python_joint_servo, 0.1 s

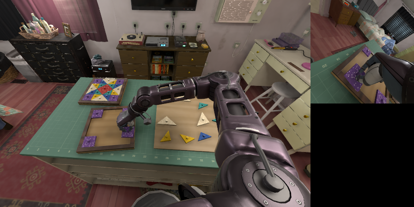R joints 78 49 -97 114 84 -43 -11, 426 -55 930, 0 -1 -100, 27 96 -1, 2, tips 13 29 105, 14 50 105, 6 37 58, -9 35 51, -18 33 47. Torso joints 701. Base. Head -28 48. Camera 115 -33 1422, 59 -32 -74, -47 -88 0
arm.servo_j([1.364, 0.854, -1.686, 1.983, 1.460, -0.748, -0.199])
arm.gripper.move(0.002)
arm.move_thumb(0.013, 0.029, 0.105)
arm.move_index(0.014, 0.050, 0.105)
arm.move_middle(0.006, 0.037, 0.058)
arm.move_ring(-0.009, 0.035, 0.051)
arm.move_little(-0.018, 0.033, 0.047)
torso.move(0.701)
base.move(0.000, 0.000, 0.000)
head.move(-0.487, 0.836)

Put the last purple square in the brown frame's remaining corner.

arm.servo_j([1.352, 0.786, -1.713, 1.969, 1.388, -0.714, -0.125])
arm.gripper.move(0.000)
arm.move_thumb(0.014, 0.034, 0.103)
arm.move_index(0.014, 0.044, 0.104)
arm.move_ring(-0.009, 0.034, 0.052)
arm.move_little(-0.018, 0.033, 0.046)
